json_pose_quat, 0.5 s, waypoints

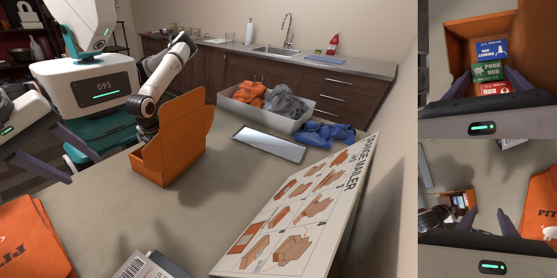R 476 -218 197, -2 42 -91, -13 -90 -42, 60. L 418 64 20, -5 34 -94, 99 14 0, 99. Base. Camera 891 -269 495, -53 63 -57, 75 66 2
{"right": {"position": [0.476, -0.218, 0.197], "rotation": [0.215, -0.974, 0.062, 0.023], "gripper": 0.060}, "left": {"position": [0.418, 0.064, 0.020], "rotation": [0.133, -0.647, -0.742, -0.114], "gripper": 0.099}, "base": [0.000, 0.000, 0.000]}

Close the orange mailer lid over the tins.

{"right": {"position": [0.475, -0.206, 0.207], "rotation": [0.213, -0.975, 0.062, 0.021], "gripper": 0.056}, "left": {"position": [0.418, 0.064, 0.036], "rotation": [0.132, -0.651, -0.739, -0.113], "gripper": 0.096}}
